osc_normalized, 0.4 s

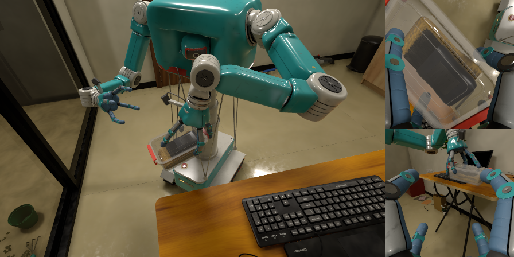R 429 -83 123, -5 99 12, 67 12 -74, 105, tips 0 -59 123, 59 0 123, 0 59 123, -59 0 123. L 460 215 128, 18 -17 -97, -52 -85 5, 86, tips 0 49 122, 78 0 121, 0 -51 122, -75 0 122. Camera 804 476 565, -60 -43 -67, -54 84 -4

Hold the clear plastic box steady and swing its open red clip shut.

[0.000, 0.000, 0.000, 0.000, 0.000, 0.000, -0.66, 0.000, 0.000, 0.000, 0.000, 0.000, 0.000, 0.000, 0.000, 0.000, 0.000, 0.000, 0.000, 0.146, 0.252, -0.075, 0.000, -0.034, 0.636, -0.13, 0.000, 0.000, 0.000, 0.000, 0.000, 0.000, 0.000, 0.000, 0.000, 0.000, 0.000, 0.000]
